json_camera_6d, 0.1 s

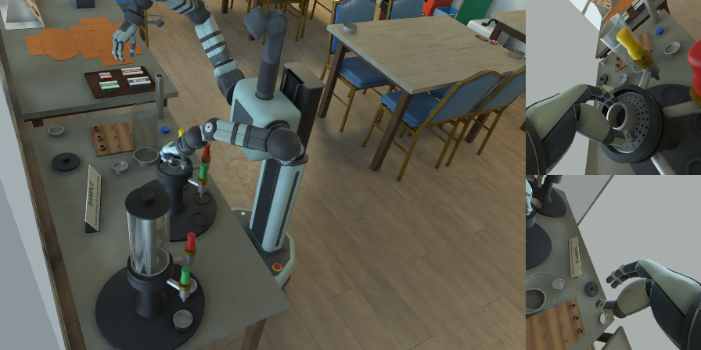R -480 -417 1496, -16 73 66, -56 49 -67, 31, tips 13 17 104, 20 61 106, 5 61 105, -8 34 55. L -298 -38 1445, -14 72 68, 84 45 -30, 55, tips 13 -5 104, 20 -73 105, 6 -73 106, -8 -34 55. Base. Camera 1939, 16 -73 -66
{"right": {"position": [-0.480, -0.417, 1.496], "rotation": [0.814, 0.476, -0.332, -0.559, 0.488, -0.670], "gripper": 0.031, "thumb": [0.013, 0.017, 0.104], "index": [0.020, 0.061, 0.106], "middle": [0.005, 0.061, 0.105], "ring": [-0.008, 0.034, 0.055]}, "left": {"position": [-0.298, -0.038, 1.445], "rotation": [0.522, -0.530, 0.668, 0.841, 0.452, -0.299], "gripper": 0.055, "thumb": [0.013, -0.005, 0.104], "index": [0.020, -0.073, 0.105], "middle": [0.006, -0.073, 0.106], "ring": [-0.008, -0.034, 0.055]}, "base": [0.000, 0.000, 0.000]}

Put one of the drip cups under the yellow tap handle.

{"right": {"position": [-0.498, -0.407, 1.509], "rotation": [0.794, 0.494, -0.355, -0.586, 0.463, -0.666], "gripper": 0.023, "thumb": [0.013, 0.021, 0.105], "index": [0.020, 0.055, 0.106], "middle": [0.005, 0.056, 0.105], "ring": [-0.008, 0.034, 0.055]}, "left": {"position": [-0.295, -0.049, 1.433], "rotation": [0.515, -0.535, 0.670, 0.845, 0.447, -0.293], "gripper": 0.056, "thumb": [0.013, -0.005, 0.104], "index": [0.020, -0.073, 0.105], "middle": [0.006, -0.073, 0.106], "ring": [-0.008, -0.034, 0.055]}, "base": [0.000, 0.000, 0.000]}
